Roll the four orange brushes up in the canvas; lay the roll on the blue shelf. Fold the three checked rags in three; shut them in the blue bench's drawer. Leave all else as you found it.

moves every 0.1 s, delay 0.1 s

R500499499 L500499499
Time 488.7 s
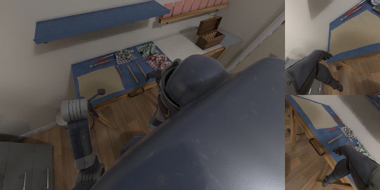C559 R517625347500600500426500567096t515488623i521606624m504606625r487607622l472604602e520630285 L426623303500600500574500433096t515512623i521394624m504394625r487393622l472396602e446625228 E452559

R500497499e500497500 L500497499
R500491499e500491500 L500491499e500491500
R501483499e500484500 L500483499e500484500
R501476499e499480503 L501477498e500479502
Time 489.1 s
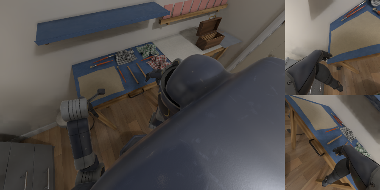C560 R517625347500600500426500567096t515488623i521606624m504606625r487607622l472604602e520629285 L426622303500600500574500433096t515512623i521394624m504394625r487393622l472396602e446625229 E452559

R500472499e503479504 L501473498e499478504
R500474498e504479501 L500474499e499478503
R500478498e500479499 L500478499e499478501
R500479499e498479499 L500480499e500480499
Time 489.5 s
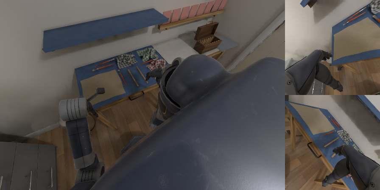C559 R517624347500600500426500567096t515488623i521606624m504606625r487607622l472604602e520630286 L426621303500600500574500433096t515512623i521394624m504394625r487393622l472396602e445625230 E452559

R500483499e496479497 L500483499e501480497
R500490499e498485494 L500490499e501486496
hold
hold
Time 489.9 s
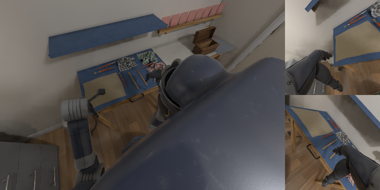C559 R517626347500600500426500567096t515488623i521606624m504606625r487607622l472604602e520630285 L426623303500600500574500433096t515512623i521394624m504394625r487393622l472396602e446625228 E452559

hold
hold
hold
B503499496
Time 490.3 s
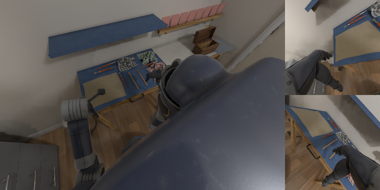C559 R517626347500600499426500567096t515488623i521606624m504606625r487607622l472604602e520630285 L426623303500600500574500433096t515512623i521394624m504394625r487393622l472396602e446625228 E452559

B512498486
B525495472
B537493458
B545490448
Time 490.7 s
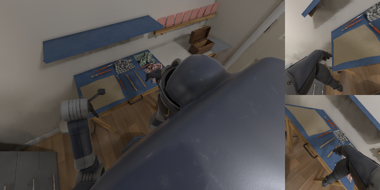C559 R517625348500600500426500567096t515488623i521606624m504606625r487607622l472604602e519630286 L426622303500600500574500433096t515512623i521394624m504394625r487393622l472396602e445625230 E452559

B550489442
B551488440
B549489442
B544490449
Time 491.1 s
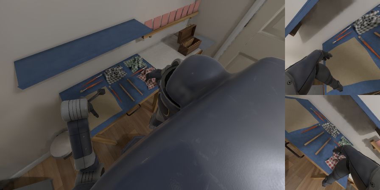C560 R517626347500600499426501567096t515488623i521606624m504606625r487607622l472604602e521630284 L426623303500600500574500433096t515512623i521394624m504394625r487393622l472396602e446625228 E452559

B535492459
B524495471
B512498486
hold
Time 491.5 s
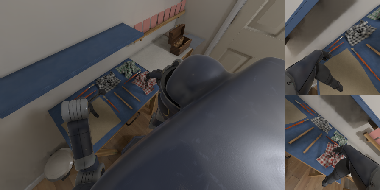C560 R518626346500600499426501567096t515488623i521606624m504606625r487607622l472604602e521629283 L427623302500600499574500433096t515512623i521394624m504394625r487393622l472396602e447625226 E452559

hold
hold
hold
hold
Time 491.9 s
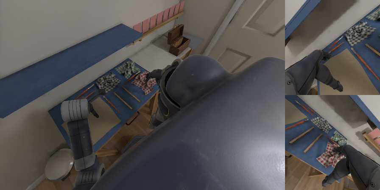C559 R517625347500600500426500567096t515488623i521606624m504606625r487607622l472604602e520630285 L426623303500600500574500433096t515512623i521394624m504394625r487393622l472396602e446625229 E452559

hold
hold
hold
hold
